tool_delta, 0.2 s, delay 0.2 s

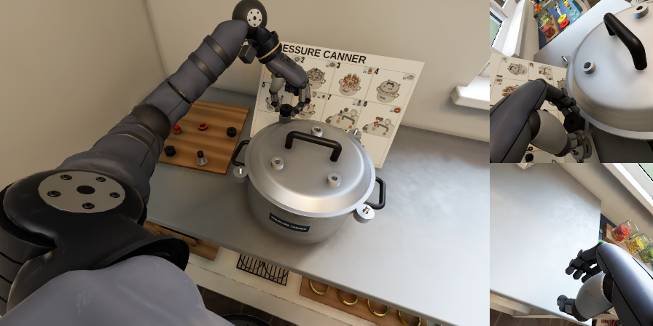R 510 460 50, 0 100 0, 43 0 90, 34, tips 16 22 124, 21 71 125, 4 72 125, -13 72 121, -28 74 109. L 108 372 500, 0 100 -1, -97 0 23, 26, tips 16 -25 124, 24 -65 125, 6 -67 125, -10 -43 56, -22 -42 51. Base. Head 41 50. Camera 557, 0 76 65, 100 0 0

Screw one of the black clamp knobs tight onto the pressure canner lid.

R500500500500500500501t500500500i500501500l500500500 L500499500500500514485t499483495i499507498m500508498r500500500l500500500 B500500500
